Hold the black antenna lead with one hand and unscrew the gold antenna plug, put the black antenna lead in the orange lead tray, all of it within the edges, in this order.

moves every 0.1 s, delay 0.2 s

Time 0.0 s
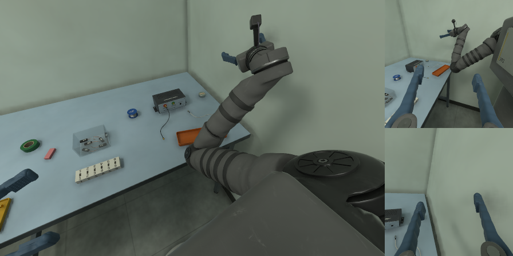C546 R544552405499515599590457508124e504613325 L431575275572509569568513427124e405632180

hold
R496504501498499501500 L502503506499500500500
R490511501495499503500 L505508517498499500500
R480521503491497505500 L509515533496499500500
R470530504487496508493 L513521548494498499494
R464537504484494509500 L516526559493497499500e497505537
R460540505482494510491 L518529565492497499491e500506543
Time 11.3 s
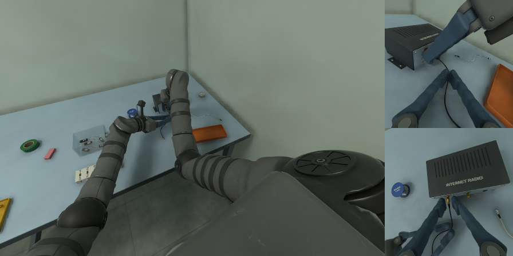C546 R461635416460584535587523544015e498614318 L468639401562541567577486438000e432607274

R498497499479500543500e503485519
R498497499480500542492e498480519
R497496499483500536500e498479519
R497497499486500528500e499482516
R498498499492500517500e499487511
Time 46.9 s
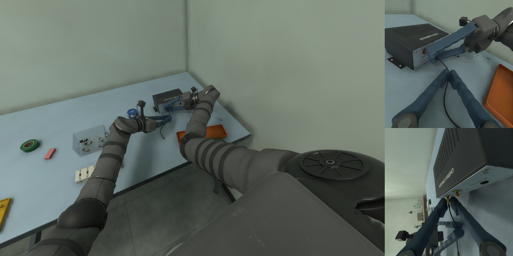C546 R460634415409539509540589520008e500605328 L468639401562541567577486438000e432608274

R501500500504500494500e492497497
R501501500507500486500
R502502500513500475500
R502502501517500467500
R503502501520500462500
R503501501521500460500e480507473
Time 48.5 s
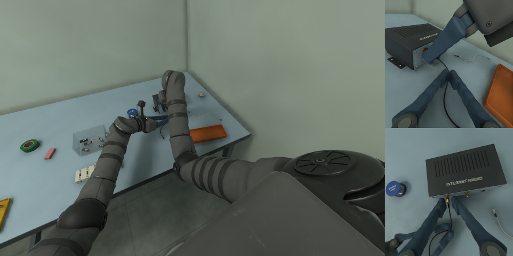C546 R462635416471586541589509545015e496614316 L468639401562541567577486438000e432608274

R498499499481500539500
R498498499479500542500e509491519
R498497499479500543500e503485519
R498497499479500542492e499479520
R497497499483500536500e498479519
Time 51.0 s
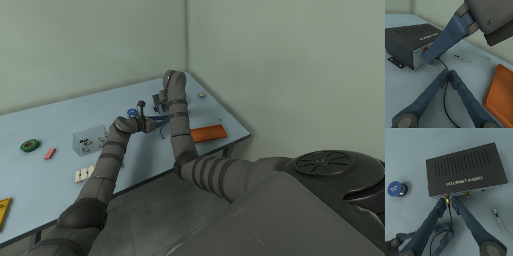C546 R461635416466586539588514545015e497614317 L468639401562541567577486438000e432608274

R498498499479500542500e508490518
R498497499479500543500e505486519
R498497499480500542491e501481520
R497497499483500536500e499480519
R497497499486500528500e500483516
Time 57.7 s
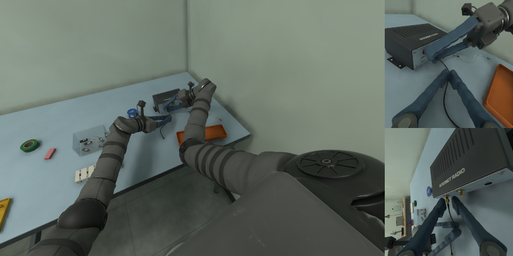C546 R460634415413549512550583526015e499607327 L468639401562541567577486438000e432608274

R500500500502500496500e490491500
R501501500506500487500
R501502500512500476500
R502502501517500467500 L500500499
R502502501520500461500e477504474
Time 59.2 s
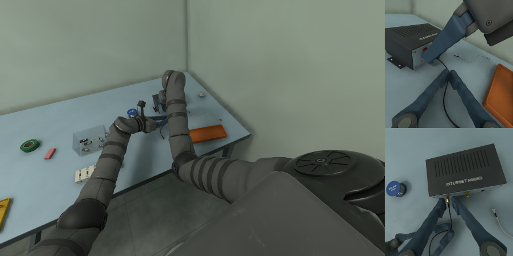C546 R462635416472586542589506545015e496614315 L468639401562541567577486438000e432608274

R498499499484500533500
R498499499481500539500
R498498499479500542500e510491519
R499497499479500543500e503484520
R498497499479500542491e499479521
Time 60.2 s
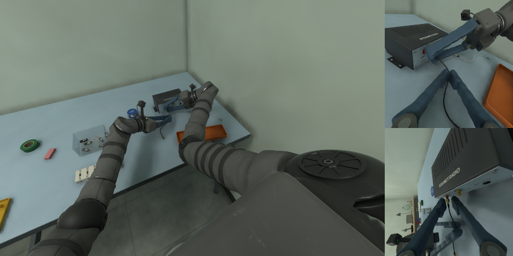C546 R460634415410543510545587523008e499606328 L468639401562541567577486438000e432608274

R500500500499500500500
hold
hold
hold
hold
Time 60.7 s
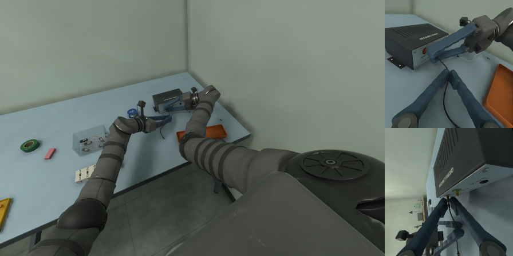C546 R460634415408539509540589521007e499605328 L468639401562541567577486438000e432608274

R500501500503500493500e493497497
R500501500507500486500e487496493
R501502501513500475500
R501502501517500467500
R502502501520500461500
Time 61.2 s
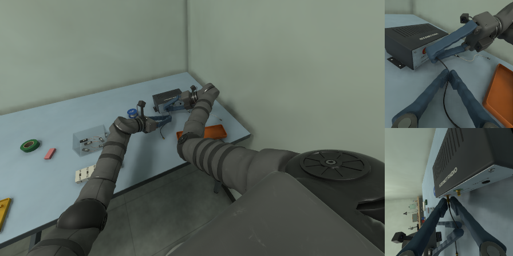C546 R460634415414550512551582526007e496604326 L468639401562541567577486438000e432608274

R503502501521500459500e479506473
R503502502521499459500e491516474
R503501502521499460508e505525478
R502501502518499465500e513526484
R502500501515499473500e515522490
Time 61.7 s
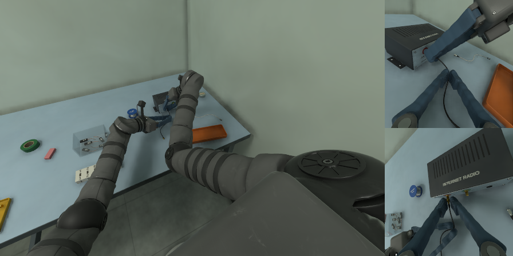C546 R461635416452582531584533542007e490608316 L468639401562541567577486438000e432608274

R501500501509499484500e514516497
Re514511501
R499500500498500504500e515507507
R499501499493500513500e515504511
R498500499488500524500
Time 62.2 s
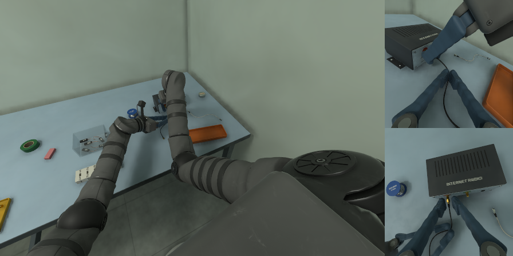C546 R462635416472586542589507546015e495614315 L468639401562541567577486438000e432608274

R498499499483500533500e509495515
R497498499481500539500e508492517
R498498499479500542500e508491518
R498497499479500543500e504486519
R498497499480500542491e501481520
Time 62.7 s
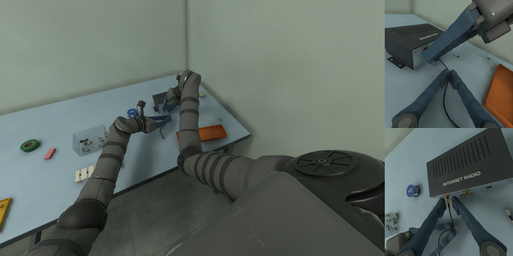C546 R461635416438574524576552539015e499613321 L468639401562541567577486438000e432608274

R498496499483500536500e499480519
R498497499486500528500e499483516
R498498499491500517500e499487511
R499499499496500507500e496490506
R500501500502500496500e490492499
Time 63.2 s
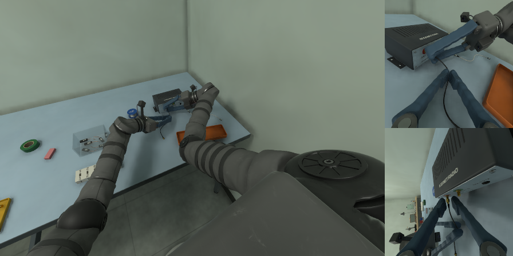C546 R460634415410541510543588522008e499606328 L468639401562541567577486438000e432608274

R500501500507500487500e485494493
R501502500512500476500
R502502500516500467500e479502480
R502502501519500461500e478504475
R503502501521500459500e483510473
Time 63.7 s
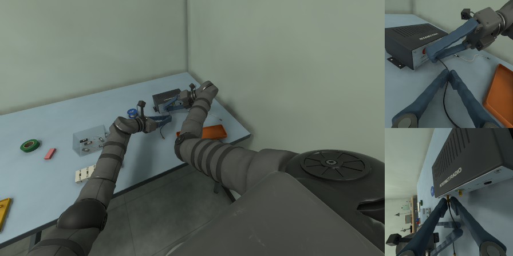C546 R460634415419557515559575530007e494604325 L468639401562541567577486438000e432608274

R503502501521499459500e493518474
R503501501521499460508e506525478
R502501501518499465500e513526484
R502501501515499473500e516522491
R501501501509499484500e515516497
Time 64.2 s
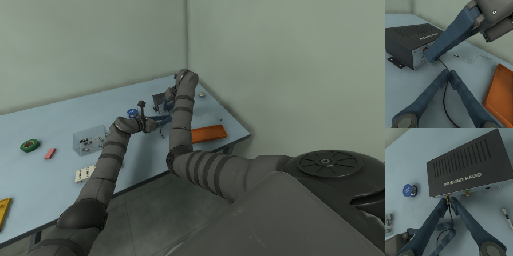C546 R461635416461585535587522544007e491610315 L468639401562541567577486438000e432608274

Re513510501
R499500500499500504500
R498500499494500513500
R498499499488500524500
R498499499483500533500
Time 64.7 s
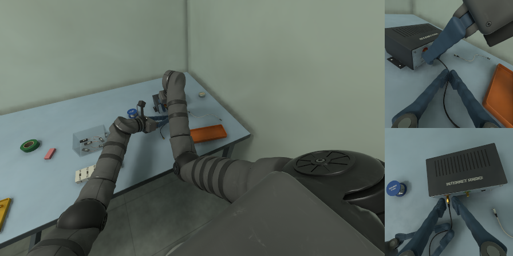C546 R461635416469586540589511545015e496614315 L468639401562541567577486438000e432608274

R498498499480500539500
R498497499479500542500e511492520
R498496499479500543500e504485520
R499497499480500542491e499480521
R497497499483500536500e498479519
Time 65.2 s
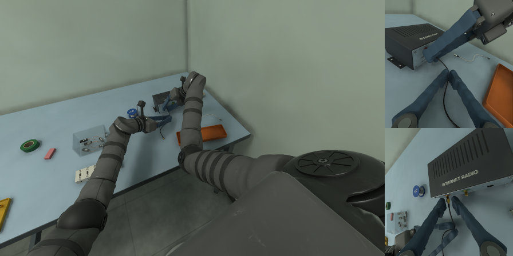C546 R461635416429568520570563535015e499611322 L468639401562541567577486438000e432608274

R497497499486500528500e500483516
R498498499491500518500e501489511
hold
hold
hold
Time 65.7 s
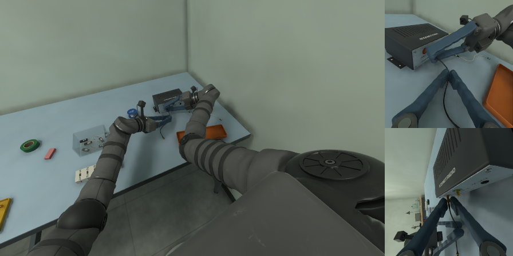C546 R460634415408539509540589521007e499605328 L468639401562541567577486438000e432608274

hold
hold
hold
hold
R500501500503500493500e493497497
R500501500507500486500e487496493
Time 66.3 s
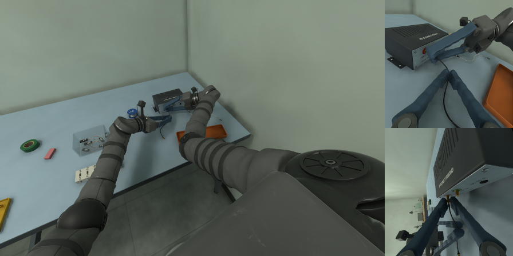C546 R460634415408539509540589521007e499605328 L468639401562541567577486438000e432608274

R501502500513500475500
R501503500517500467500
R502503501520500461500
R502502501521500459500e479506473
R503502501521499458500e491516474
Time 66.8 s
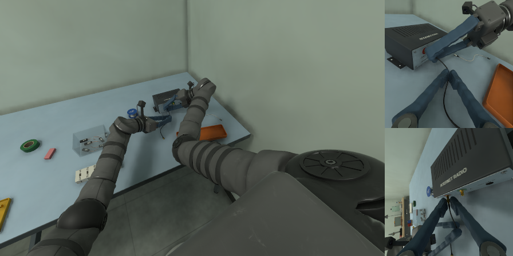C546 R461634415426565518566567534007e492604322 L468639401562541567577486438000e432608274

R503501501521499459508e505525478
R502501501518499465500e512526484
R502501501515499473500e515522490
R501501501509499484500e514516497
R500501500504499494500e514511502
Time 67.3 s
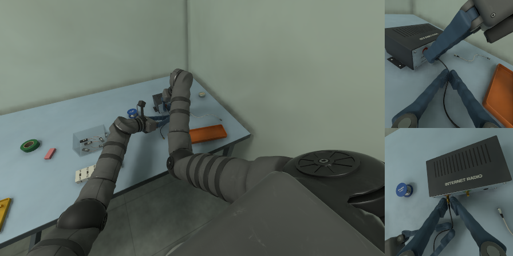C546 R462635416467586539588513545012e492612314 L468639401562541567577486438000e432608274

R499500500498500504500e516507508
R499500499493500513500e515504511
R498499499488500524500
R498499499483500533500e508494515
R497498499481500539500e508492517
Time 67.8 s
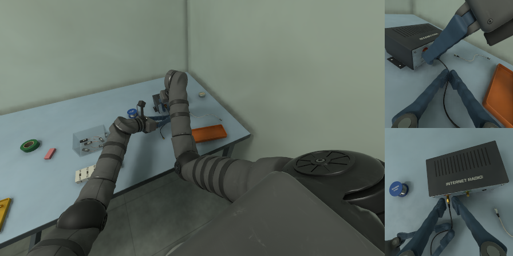C546 R461635416463585537588518544015e497614317 L468639401562541567577486438000e432608274

R498498499479500542500e508491518
R498497499479500542500e505486519
R499497499480500542491e501481520
R497496499483500536500e499480519
R497497499486500529500e499483516
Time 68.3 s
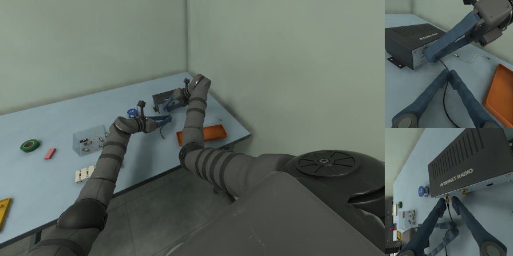C546 R461635415422560516562572531015e499610324 L468639401562541567577486438000e432608274

Re499487511
hold
R500500500502500496500e490491499
R501501500506500487500e485493494
R501502500512500475500
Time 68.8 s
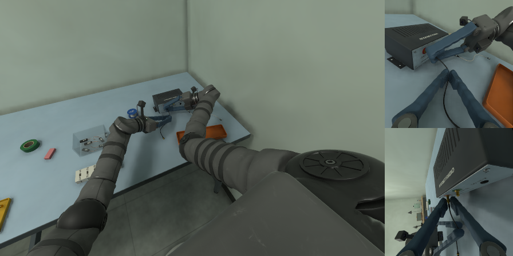C546 R460634415409540510542588522007e499605328 L468639401562541567577486438000e432608274

R502502501517500467500e478501479
R502502501520500461500e477504474
R503502501521500459500e483510472
R503501501521500458500e494519474
R503501501521499460508e506526478
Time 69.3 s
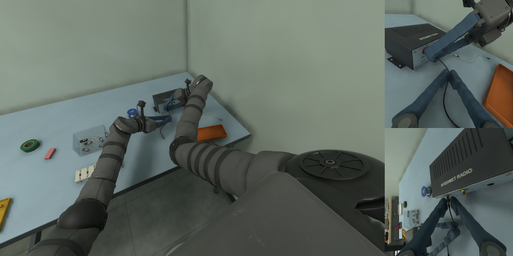C546 R461635415434572522574556537007e490605320 L468639401562541567577486438000e432608274

R502501501518499465500e513526484
R502500501515499473500e516522491
R501500501509499484500e515515497
R500500500504499494500e513510501
R499500500498499504500e510505505
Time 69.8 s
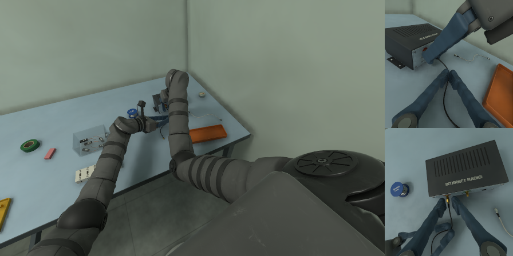C546 R462635416471586541589508545015e494613314 L468639401562541567577486438000e432608274

R499500499493500513500e508501508
R498500499488500524500e509498512
R498499499483500533500
R498499499481500539500
R498497499479500542500e509491519
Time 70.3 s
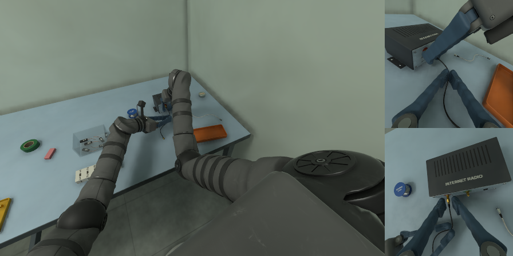C546 R461635416455583533585529543015e498614318 L468639401562541567577486438000e432608274

R498497499479500542500e502484519
R498497499479500542491e498479520
R497497499483500536500e497479519
R497497499486500529500e499483516
R498497499492500518500e500489510
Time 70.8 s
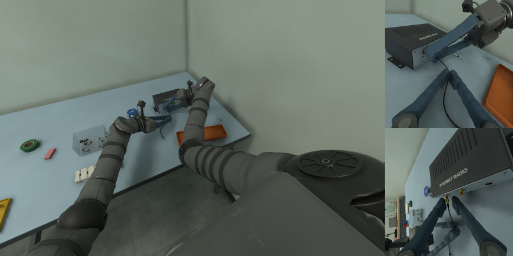C546 R461634415416552513554580527014e499608326 L468639401562541567577486438000e432608274

hold
R500500500
hold
hold
hold
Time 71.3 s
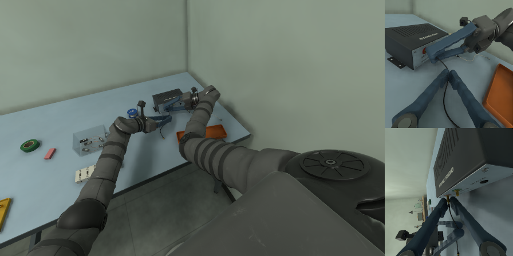C546 R460634415408539509540589521007e499605328 L468639401562541567577486438000e432608274

hold
hold
R500501500503500493500
R501501500507500486500e487496493
R501502500512500475500e480496486
R502502501516500467500
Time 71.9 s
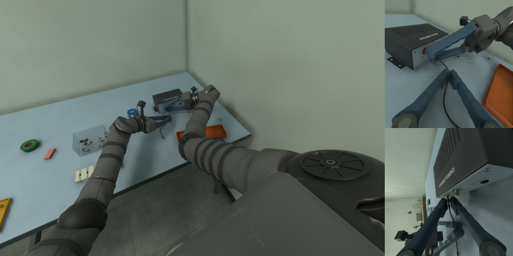C546 R460634415411544511545586523007e498605327 L468639401562541567577486438000e432608274

R502502501519500461500
R503502501521500459500e479506472
R503501501522500459500e491517473
R503501502521499460508e504525477
R502501501518499466500e513526484
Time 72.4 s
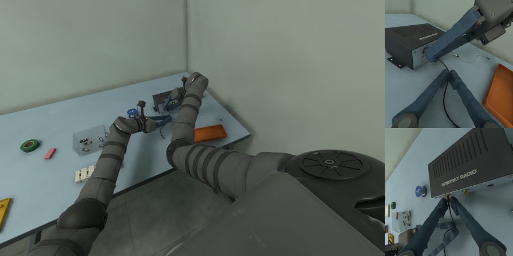C546 R461635416443578527580545540007e489606318 L468639401562541567577486438000e432608274

R502500501514499473500e515522491
R501500501509499484500e515516497
R500500500504499493500e514511502
R499500500499500504500e515508507
R499500499493500513500e515504510
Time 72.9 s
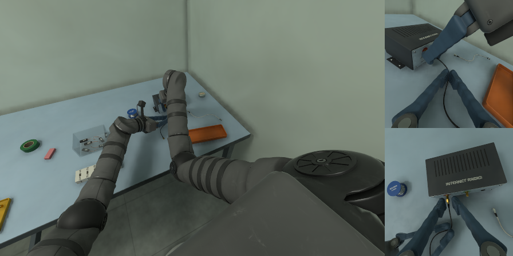C546 R462635416473586542589506545015e494614314 L468639401562541567577486438000e432608274

R498500499488500525500
R498499499483499533500e508494516
R497499499480499539500
R498498499479500542500
R498497499479500542500e505486519
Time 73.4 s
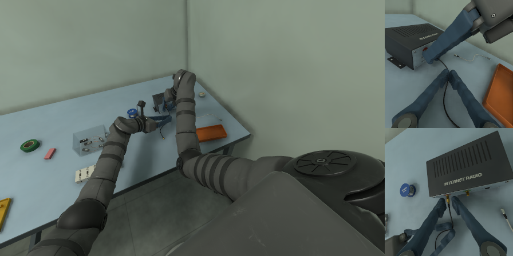C546 R461635416446580528582540542015e498613319 L468639401562541567577486438000e432608274

R499497499480500542491e500482519
R497496499483500536500e497480518
R497497499486500529500e499483515
R497497499491500518500e500489510
hold
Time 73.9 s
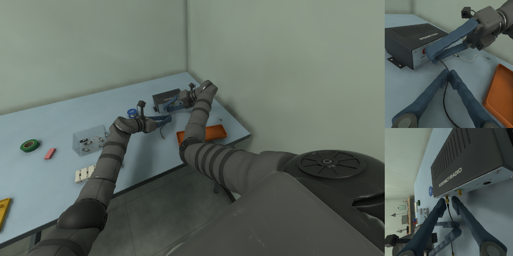C546 R460634415412545511547585525008e499607327 L468639401562541567577486438000e432608274

hold
hold
hold
hold
hold
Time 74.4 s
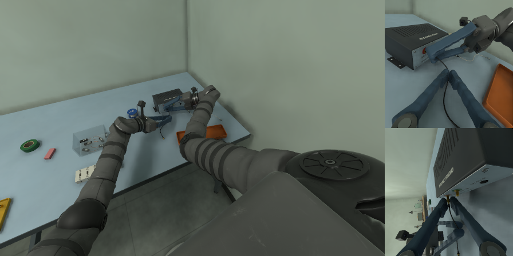C546 R460634415408539509540589521007e500606328 L468639401562541567577486438000e432608274

R500501500503500493500e492497497
R500502500507500486500e487496492
R501502500513500475500
R502503500517500467500 L501500499
R502503500520500461500
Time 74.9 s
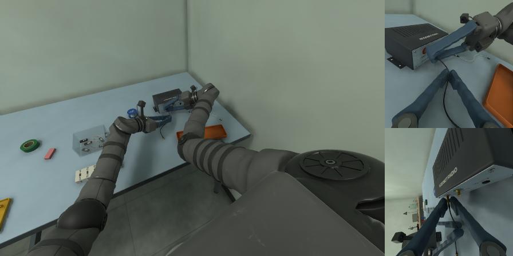C546 R460634415414549512551582526007e496605326 L468639401562541567577486438000e432608274

R503502500521500459500e480507472
R504502500521499458500e492517473
R504501500521499459500e505525478 L500500499
R503501500518499465500e513526484
R502501500515499473500e516523490
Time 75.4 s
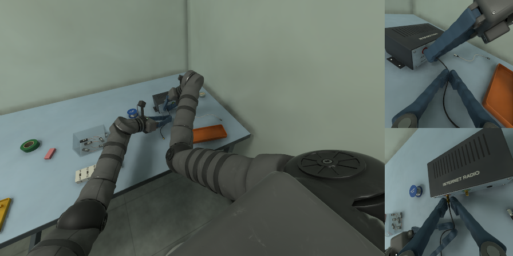C546 R461635416452582531584533543007e490608316 L468639400562541567577486438000e432608273

R502501499509499483500e512515495
Re508508498
hold
hold
R501501499500500500500
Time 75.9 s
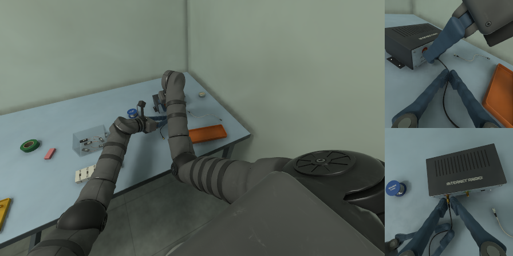C546 R462635416473586542589505546007e494614314 L468639400562541567577486438000e432608273

hold
hold
hold
R500500500
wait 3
R500500500500500500508
hold
hold
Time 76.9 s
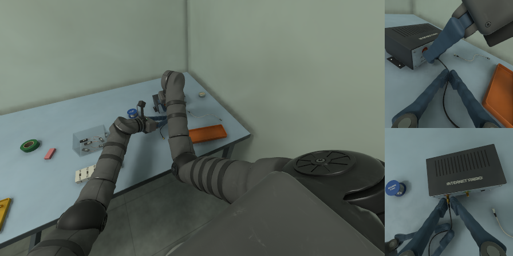C546 R462635416473586543589505546007e494614314 L468639400562541567577486438000e432608273

hold
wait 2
R500500500499500502500
R500500500496500509500
R499500500491500517500
R498500500486500527500
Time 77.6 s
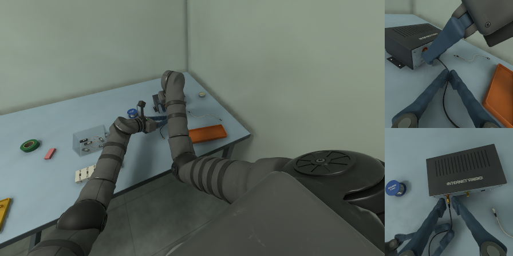C546 R462635416472586542589506546015e494614314 L468639400562541567577486438000e432608273

R497499499482500535500
R497498499480500540500
R498497499479500542500
R499497499479500542500e507487521
R499496499480500540491e502481520 L500500500
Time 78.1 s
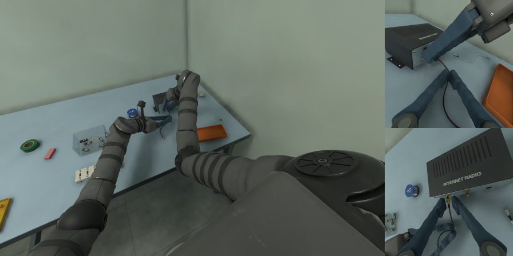C546 R461635416439575525577550539015e498612321 L468639400562541567577486438000e432608273

R498497498484500534500e498480518
R497497498488500526500e499484514
Re498488509 L500500500
R499500500498500504500
R500501500503500493500e489492498
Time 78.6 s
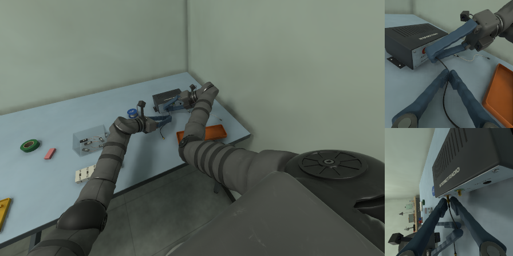C546 R460634415410542510543587523007e499605328 L468639400562541567577486438000e432608273

R501502500508500483500
R502502500513500473500
R502503500517500465500e477502477
R503503500520500460500e477505472
R504502500521500458500e485513471
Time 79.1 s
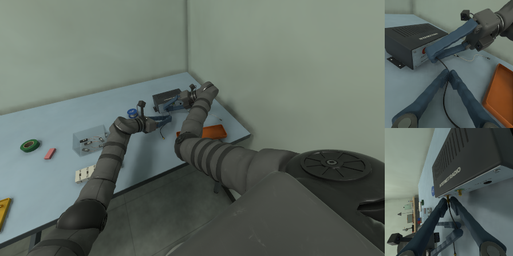C546 R460634415418555514557577529007e493603324 L468639400562541567577486438000e432608273

R504502500522500458500e496522472
R504501500520500461500e508528477 L501500499
R503501500518499467500e514527484
R502501499513499476500e515521491
R502501499508499486500 L500500499
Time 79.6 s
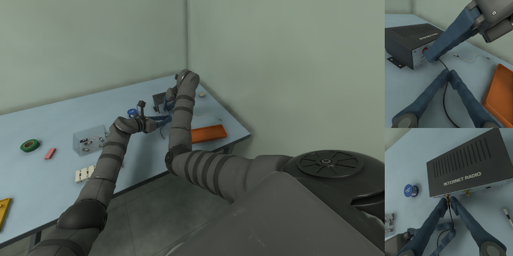C546 R461635416459584535587524543007e491611314 L468639400562541567577486438000e432608273

hold
hold
hold
hold
R500500500500500500500
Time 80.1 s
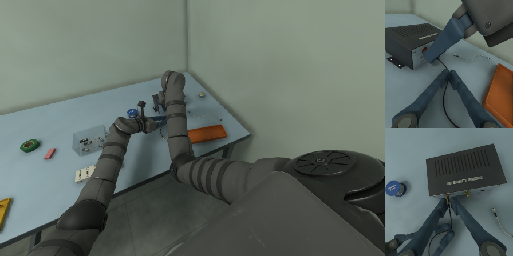C546 R462635416473586543589505546007e493614313 L468639400562541567577486438000e432608273

hold
hold
hold
R500500500500500500508
hold
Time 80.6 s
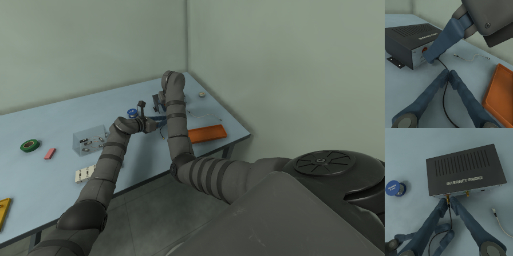C546 R462635416473586543589505546007e493614313 L468639400562541567577486438000e432608273

hold
hold
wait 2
R500500500499500501500
R500500500496500507500e507501507
R499500500492500515500e511500511
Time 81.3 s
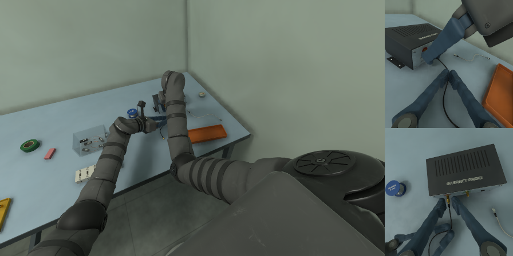C546 R462635416473586543589505545015e493614313 L468639400562541567577486438000e432608273

R499500500487500525500
R498499499483500534500
R497498499480500539500 L500500500
R498497499479500542500
R498497499479500542500e507487520
